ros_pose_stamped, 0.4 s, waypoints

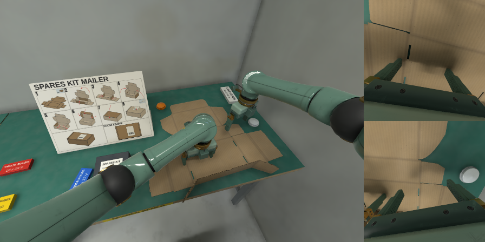R 601 -249 878, -2 4 -100, 56 -83 -5, 110. L 457 -66 815, 3 1 -100, 30 -95 0, 109. Base. Head 0 47. Camera 141 1 1381, 68 0 -73, 0 -100 0
right_pose: {position: {x: 0.6014, y: -0.2488, z: 0.8778}, orientation: {x: -0.956, y: -0.292, z: 0.001, w: 0.023}}
right_gripper: {position: 0.1100}
left_pose: {position: {x: 0.4568, y: -0.0656, z: 0.8149}, orientation: {x: -0.988, y: -0.152, z: -0.015, w: 0.002}}
left_gripper: {position: 0.1093}
base: {forward: 0.0000, left: 0.0000, turn_left: 0.000}
head: {pan: 0.001, tilt: 0.819}

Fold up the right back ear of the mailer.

right_pose: {position: {x: 0.6162, y: -0.2532, z: 0.8269}, orientation: {x: -0.981, y: -0.194, z: 0.004, w: 0.023}}
left_pose: {position: {x: 0.4559, y: -0.0651, z: 0.8025}, orientation: {x: -0.989, y: -0.147, z: -0.015, w: 0.005}}
left_gripper: {position: 0.1100}
base: {forward: 0.0001, left: 0.0006, turn_left: 0.000}
head: {pan: 0.001, tilt: 0.821}
